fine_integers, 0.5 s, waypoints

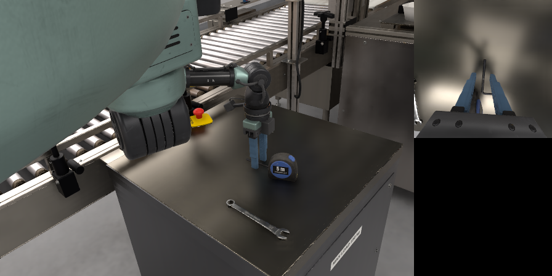R 448 124 854, -1 0 -100, 99 11 -1, 32. Camera -175 -388 1420, 56 65 -51, 71 -70 -10
44844,12379,85415,-20905,-23434,104,3183

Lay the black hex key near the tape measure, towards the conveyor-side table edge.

44766,11977,85012,-20751,-23598,119,3183
